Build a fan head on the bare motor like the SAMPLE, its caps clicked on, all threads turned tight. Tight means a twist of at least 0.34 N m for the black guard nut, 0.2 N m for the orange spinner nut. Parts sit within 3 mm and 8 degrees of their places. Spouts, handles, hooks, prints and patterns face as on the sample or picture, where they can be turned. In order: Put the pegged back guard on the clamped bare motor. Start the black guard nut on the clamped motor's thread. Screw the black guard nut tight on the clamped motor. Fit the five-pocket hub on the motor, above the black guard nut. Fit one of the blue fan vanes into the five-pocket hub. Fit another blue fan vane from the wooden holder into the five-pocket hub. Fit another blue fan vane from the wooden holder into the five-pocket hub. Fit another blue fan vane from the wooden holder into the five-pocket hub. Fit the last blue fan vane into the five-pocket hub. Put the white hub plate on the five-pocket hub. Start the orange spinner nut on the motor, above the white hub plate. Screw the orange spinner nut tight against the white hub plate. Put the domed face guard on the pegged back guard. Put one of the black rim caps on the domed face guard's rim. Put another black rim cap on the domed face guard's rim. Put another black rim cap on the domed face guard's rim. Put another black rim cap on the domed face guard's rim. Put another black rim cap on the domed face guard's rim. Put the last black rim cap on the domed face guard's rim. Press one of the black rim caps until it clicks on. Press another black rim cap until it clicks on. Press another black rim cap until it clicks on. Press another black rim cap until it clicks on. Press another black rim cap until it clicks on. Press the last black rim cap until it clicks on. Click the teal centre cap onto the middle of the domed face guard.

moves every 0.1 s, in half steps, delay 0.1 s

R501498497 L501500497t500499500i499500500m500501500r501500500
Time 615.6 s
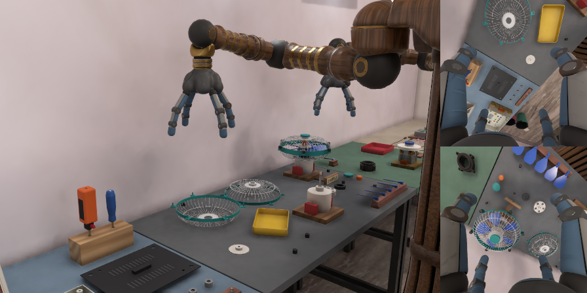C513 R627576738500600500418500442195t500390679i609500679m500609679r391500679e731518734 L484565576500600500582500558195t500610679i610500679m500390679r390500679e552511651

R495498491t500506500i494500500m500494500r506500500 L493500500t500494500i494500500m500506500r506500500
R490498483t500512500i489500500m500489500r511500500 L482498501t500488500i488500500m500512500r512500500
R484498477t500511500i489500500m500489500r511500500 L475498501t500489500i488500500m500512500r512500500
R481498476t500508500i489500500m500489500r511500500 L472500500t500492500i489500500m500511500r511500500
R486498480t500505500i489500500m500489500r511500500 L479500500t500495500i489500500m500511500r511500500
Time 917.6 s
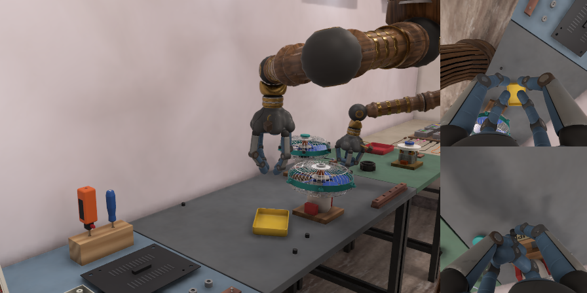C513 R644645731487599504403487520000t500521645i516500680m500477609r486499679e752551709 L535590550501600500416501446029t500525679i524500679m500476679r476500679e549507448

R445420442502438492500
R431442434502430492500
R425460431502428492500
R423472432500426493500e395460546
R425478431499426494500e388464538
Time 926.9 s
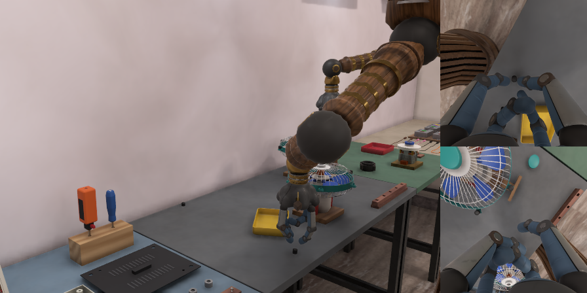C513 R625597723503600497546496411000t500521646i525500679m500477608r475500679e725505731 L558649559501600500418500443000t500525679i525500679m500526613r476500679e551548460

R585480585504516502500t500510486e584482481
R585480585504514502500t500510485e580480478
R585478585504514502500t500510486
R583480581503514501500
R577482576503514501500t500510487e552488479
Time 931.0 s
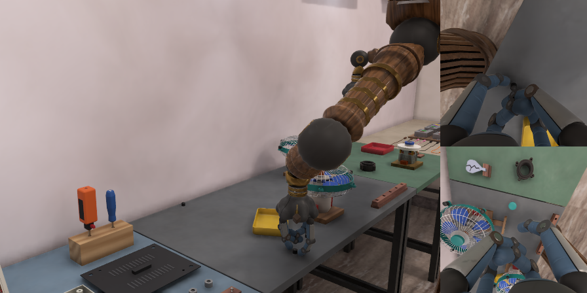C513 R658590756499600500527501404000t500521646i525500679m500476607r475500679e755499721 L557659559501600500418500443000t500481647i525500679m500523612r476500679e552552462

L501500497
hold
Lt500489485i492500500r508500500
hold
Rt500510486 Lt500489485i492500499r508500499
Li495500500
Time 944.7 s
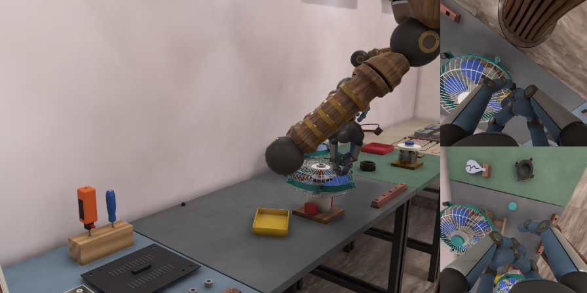C513 R658590757499600500527501404000t500521646i525500679m500476606r475500679e755499721 L608609611499600500566501425000t500480647i515500680m500523611r485501680e542576544

Rt500510487 L557526534501480497500e484462579
L527532514502490499500e480462537
Rt500509486 L507522500e483474510
hold
L501502497
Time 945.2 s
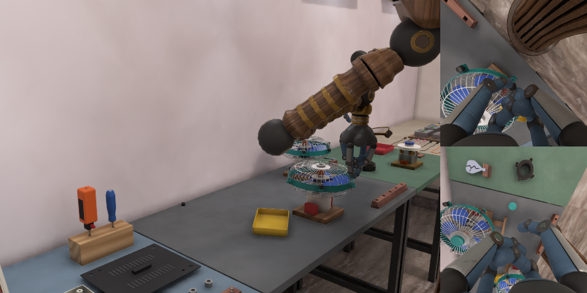C513 R658590757499600500527501404000t500522645i525500679m500476606r475500679e755499721 L619615617499600500575501434000t500480648i515500680m500523610r485501680e538569556

hold
Rt500509488 L501500497
hold
hold
hold
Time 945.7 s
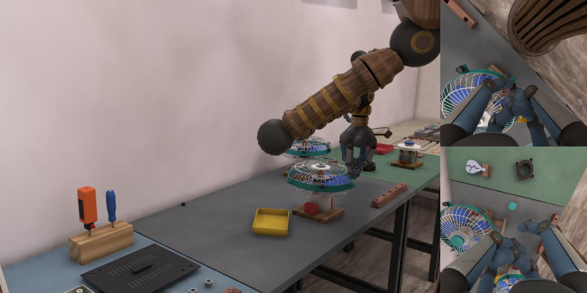C513 R658590757499600500527500404000t500521646i525500679m500476606r475500679e755499721 L619615617499600500575501434000t500480648i515500680m500523610r485501680e539569556

hold
Rt500509487
Rt500509487 L501498497
hold
hold
Rt500509488
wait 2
L500510496e494490501
L500520496e487482501
Rt500509487 L500522496e486480504
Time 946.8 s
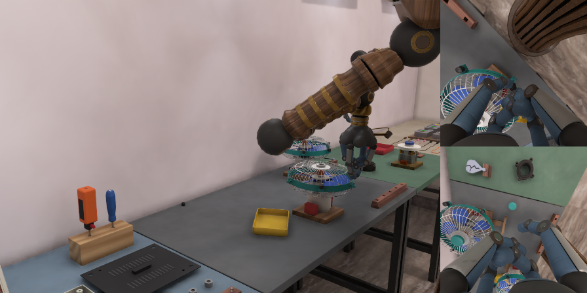C513 R658590757499600500527501404000t500521645i525500679m500476606r475500679e755499721 L619617617499600500575501434000t500480648i515500680m500523610r485501680e537567556

Rt500509486 L500520496e487480505
Rt500509487 L501516497e488480507
L501514497e488480507
Rt500509488 Le491486505
L500502496i499500499r500499500
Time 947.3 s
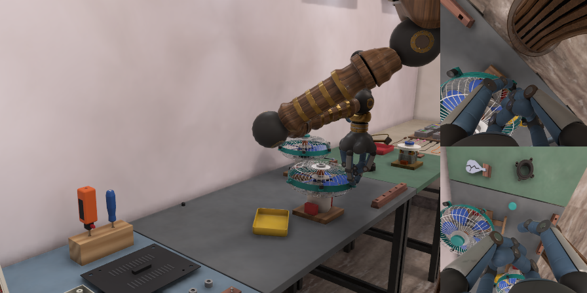C513 R658590757499600500527501404000t500521645i525500679m500476605r475500679e755499721 L619622617499600500575501434000t500480647i515500680m500523610r485501679e534562558

Li499500498r500498499
Lr500498498
Li507500500r492499501
Rt500509487 Li508500500r492499500
Rt500509487 Lt500490486i509499501r492500501
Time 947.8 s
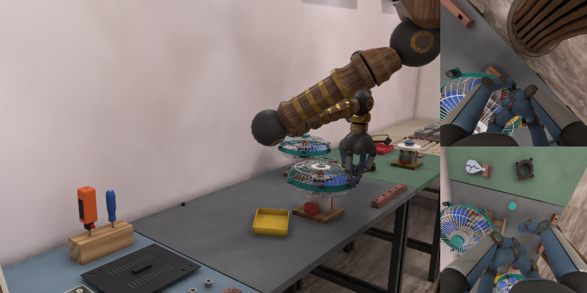C513 R658590757499600500527501404000t500521645i525500679m500476606r475500679e755499721 L619622617499600500575501434000t500480647i519500679m500523610r481499679e534562557

Lt500490486i504500501r495501500
Li501500500r498501500
Rt500509488 Lt500490486
Lt500490485
hold
Lt500489486
hold
Rt500509487
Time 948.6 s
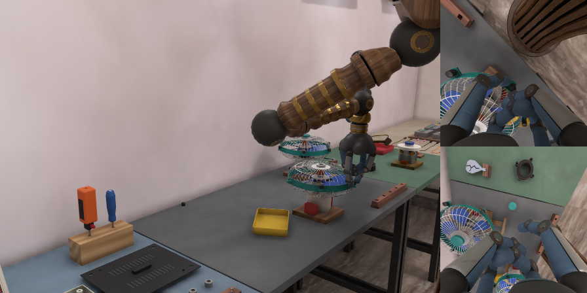C513 R658590757499600500527501404000t500522645i525500679m500476606r475500679e755499721 L619622617500600500575501434000t500480649i524500679m500524610r476500679e534562557

hold
Lt500489484
L501496497
Rt500509488 L499482498t500489485e487474517
L493464500t500489485e474446527
L471442506501498502500e471440517
L444430512503496505500e467444496
L415442517502492508500t500489486e465448472
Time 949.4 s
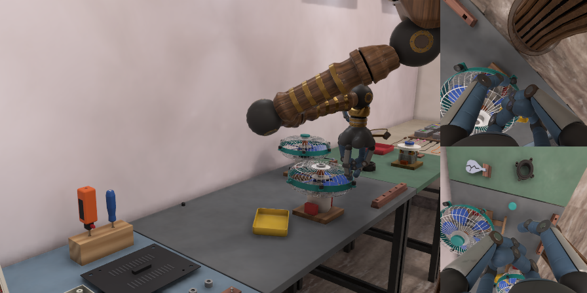C513 R658590757499600500527500404000t500521646i525500679m500476606r475500679e755499721 L614612618498600501575502434000t500480647i524500679m500523610r476500679e528550560

Rt500509487 L393464523503490510500e464450454
Rt500509486 L381488526504490511500t500489485e468456445
Rt500509487 L378504525505492513500e475464445
L379508527505492513500e480470449
Rt500509488 L381510526507490512500t500489485e484472454
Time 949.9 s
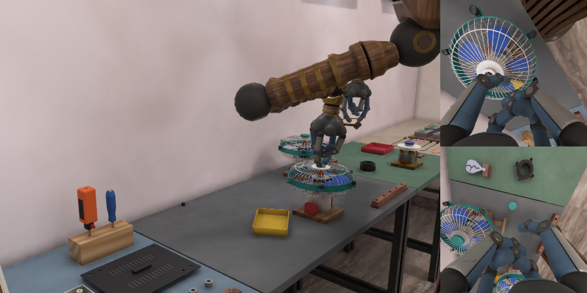C513 R658590756499600500527501404000t500522645i525500679m500476605r475500679e755499721 L584607626488599504580512441000t500480647i524500679m500523610r476500679e520539546

Rm500499506 L382512528507490512500e487476459
L379512527507490512500e490478467
L381512526507492512500e492482470
L381512526508492514500e495486475
Rt500509487 L381510526508492514500e501506478
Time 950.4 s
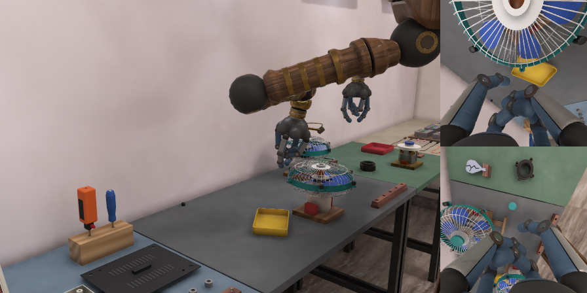C513 R658590757499600500527501404000t500522645i525500679m500476606r475500679e755499721 L554610633479598507583522448000t500480648i524500679m500523610r476500679e517534537

Rt500509487 L381512526509490511500t500489485e503512482
L382512528509490511500e501504490
L380512529508492514500e499498498
Rt500509488 L380514529510492513500t500489485e499498503
L382516528510492513500e501504506
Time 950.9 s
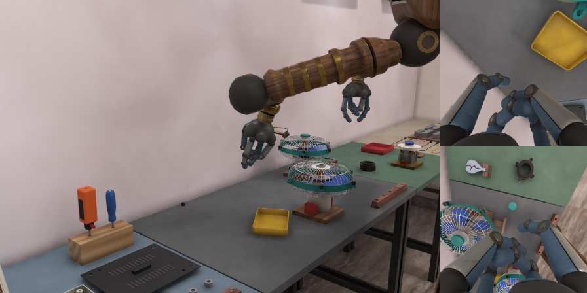C513 R658590757499600500527501404000t500522645i525500679m500476605r475500679e755499721 L520613642468594511584533457000t500480647i524500679m500523610r476500679e517534533

L383522527510492513500e504508514
L388534526509492511500e506516522
L393548528508492509500e508522530
Rt500509487 L400562526507494508500e512528540
Rt500509487 L409576526507496508500t500489485e516536544
